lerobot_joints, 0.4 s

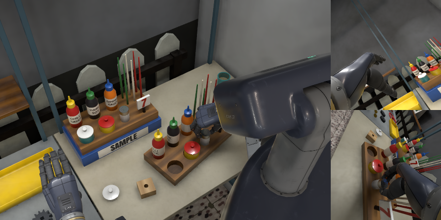R joints 82 5 -31 108 42 -100 -87, 350 -367 86, 15 -15 -98, 71 70 0, 24, tips 15 25 124, 25 65 126, 6 63 124, -10 42 56, -22 42 51. L joints -46 -9 41 111 82 -24 -71, 507 80 254, 75 -44 -50, -43 25 -87, 96, tips 15 12 123, 21 -106 124, 4 -106 125, -13 -107 122, -28 -104 102. Torso joints 640. Base. Camera 2 336 1070, 39 -54 -75, -81 -59 0
{"right_j1.pos": 81.7, "right_j2.pos": 5.2, "right_j3.pos": -31.2, "right_j4.pos": 107.9, "right_j5.pos": 41.6, "right_j6.pos": -100.4, "right_j7.pos": -86.9, "right_grip.pos": 25, "right_thumb_x.pos": 14.9, "right_thumb_y.pos": 24.8, "right_thumb_z.pos": 124.3, "right_index_x.pos": 24.5, "right_index_y.pos": 64.9, "right_index_z.pos": 125.6, "right_middle_x.pos": 5.5, "right_middle_y.pos": 63.4, "right_middle_z.pos": 124.2, "right_ring_x.pos": -9.8, "right_ring_y.pos": 42.4, "right_ring_z.pos": 56.2, "right_little_x.pos": -21.8, "right_little_y.pos": 42.2, "right_little_z.pos": 50.7, "left_j1.pos": -46.2, "left_j2.pos": -9.5, "left_j3.pos": 41.5, "left_j4.pos": 111.5, "left_j5.pos": 81.8, "left_j6.pos": -24.0, "left_j7.pos": -70.9, "left_grip.pos": 100, "left_thumb_x.pos": 15.0, "left_thumb_y.pos": 12.0, "left_thumb_z.pos": 123.1, "left_index_x.pos": 21.1, "left_index_y.pos": -105.7, "left_index_z.pos": 124.2, "left_middle_x.pos": 4.0, "left_middle_y.pos": -106.3, "left_middle_z.pos": 125.3, "left_ring_x.pos": -12.5, "left_ring_y.pos": -106.9, "left_ring_z.pos": 121.6, "left_little_x.pos": -28.1, "left_little_y.pos": -104.4, "left_little_z.pos": 102.2, "t1.pos": 639.6, "forward.pos": 0.0, "left.pos": 0.0, "turn_left.pos": 0.0}

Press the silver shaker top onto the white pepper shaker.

{"right_j1.pos": 81.1, "right_j2.pos": 6.9, "right_j3.pos": -31.0, "right_j4.pos": 109.9, "right_j5.pos": 42.7, "right_j6.pos": -102.7, "right_j7.pos": -84.0, "right_grip.pos": 34, "right_thumb_x.pos": 14.8, "right_thumb_y.pos": 20.1, "right_thumb_z.pos": 124.5, "right_index_x.pos": 24.6, "right_index_y.pos": 69.6, "right_index_z.pos": 125.7, "right_middle_x.pos": 5.5, "right_middle_y.pos": 68.0, "right_middle_z.pos": 124.6, "right_ring_x.pos": -9.8, "right_ring_y.pos": 41.3, "right_ring_z.pos": 56.3, "right_little_x.pos": -21.5, "right_little_y.pos": 42.2, "right_little_z.pos": 50.5, "left_j1.pos": -46.2, "left_j2.pos": -9.5, "left_j3.pos": 41.5, "left_j4.pos": 111.5, "left_j5.pos": 81.8, "left_j6.pos": -24.0, "left_j7.pos": -70.9, "left_grip.pos": 100, "left_thumb_x.pos": 15.0, "left_thumb_y.pos": 12.0, "left_thumb_z.pos": 123.1, "left_index_x.pos": 21.1, "left_index_y.pos": -105.7, "left_index_z.pos": 124.2, "left_middle_x.pos": 4.0, "left_middle_y.pos": -106.2, "left_middle_z.pos": 125.3, "left_ring_x.pos": -12.5, "left_ring_y.pos": -106.9, "left_ring_z.pos": 121.5, "left_little_x.pos": -28.1, "left_little_y.pos": -104.4, "left_little_z.pos": 102.2, "t1.pos": 639.5, "forward.pos": -0.2, "left.pos": -0.1, "turn_left.pos": 0.0}
